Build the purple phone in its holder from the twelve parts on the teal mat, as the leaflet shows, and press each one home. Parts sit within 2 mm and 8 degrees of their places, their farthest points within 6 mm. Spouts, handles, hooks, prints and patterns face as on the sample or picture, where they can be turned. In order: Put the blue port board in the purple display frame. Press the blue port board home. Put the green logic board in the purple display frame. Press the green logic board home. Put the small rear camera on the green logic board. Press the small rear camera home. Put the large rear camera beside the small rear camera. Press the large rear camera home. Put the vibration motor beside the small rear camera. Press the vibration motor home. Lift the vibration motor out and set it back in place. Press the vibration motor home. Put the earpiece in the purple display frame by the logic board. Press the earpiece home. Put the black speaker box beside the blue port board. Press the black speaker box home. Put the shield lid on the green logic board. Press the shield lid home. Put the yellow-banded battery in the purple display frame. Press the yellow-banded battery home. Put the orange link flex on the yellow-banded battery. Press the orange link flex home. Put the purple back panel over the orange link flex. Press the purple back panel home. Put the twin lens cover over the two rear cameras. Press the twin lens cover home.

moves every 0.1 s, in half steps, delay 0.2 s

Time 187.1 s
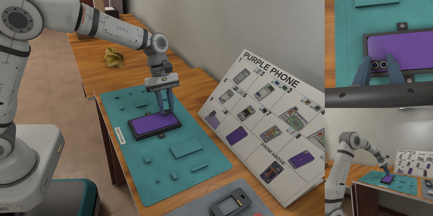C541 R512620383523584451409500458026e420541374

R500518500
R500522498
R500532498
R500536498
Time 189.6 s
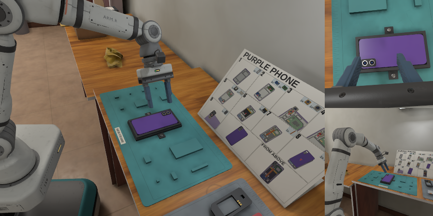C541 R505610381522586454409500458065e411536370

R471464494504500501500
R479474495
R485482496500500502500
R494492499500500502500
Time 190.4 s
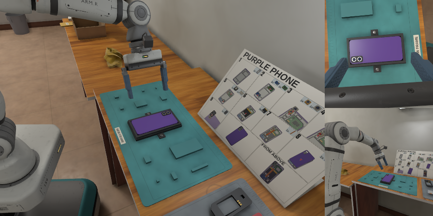C541 R495598379520588457409500458110e401533365

hold
hold
hold
hold
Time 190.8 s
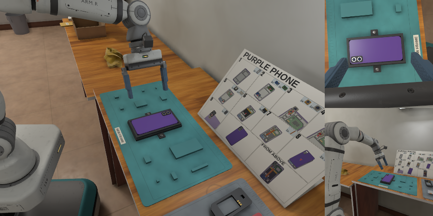C541 R495598379520588457409500458110e401533365

hold
hold
hold
hold
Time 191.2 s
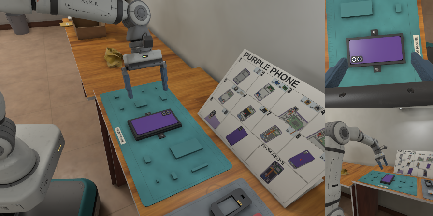C541 R495598379520588457409500458110e401533365

done
